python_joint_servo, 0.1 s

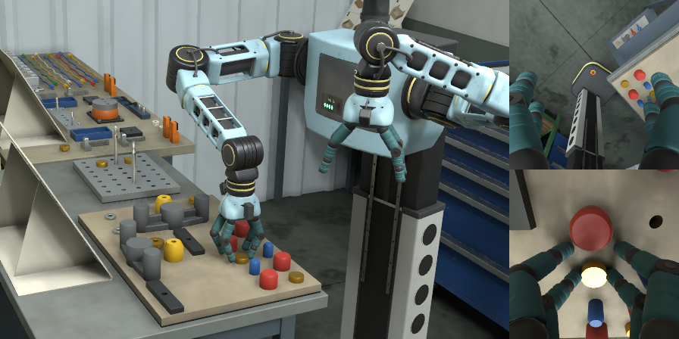R joints 89 19 -110 99 -95 70 97, 412 -19 38, 0 0 -100, -96 28 0, 39, tips 19 -28 131, 19 28 132, -19 21 134, -19 -22 135. L joints 117 66 -91 102 106 -110 164, 433 318 334, 0 0 -100, 57 -82 0, 112, tips 19 66 131, 19 -66 131, -19 -66 131, -19 66 131. Torso joints 752. Base. Camera 1522 1199 831, -64 -68 -35, -74 67 5
right.servo_j([1.550, 0.324, -1.919, 1.727, -1.655, 1.222, 1.701])
right.gripper.move(0.039)
right.move_thumb(0.019, -0.028, 0.131)
right.move_index(0.019, 0.028, 0.132)
right.move_middle(-0.019, 0.021, 0.134)
right.move_ring(-0.019, -0.022, 0.135)
left.servo_j([2.034, 1.146, -1.582, 1.780, 1.854, -1.926, 2.857])
left.gripper.move(0.112)
left.move_thumb(0.019, 0.066, 0.131)
left.move_index(0.019, -0.066, 0.131)
left.move_middle(-0.019, -0.066, 0.131)
left.move_ring(-0.019, 0.066, 0.131)
torso.move(0.752)
base.move(0.000, 0.000, 0.000)

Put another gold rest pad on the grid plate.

right.servo_j([1.571, 0.331, -1.904, 1.743, -1.636, 1.244, 1.704])
right.move_index(0.019, 0.028, 0.131)
right.move_middle(-0.019, 0.009, 0.132)
right.move_ring(-0.019, -0.009, 0.132)
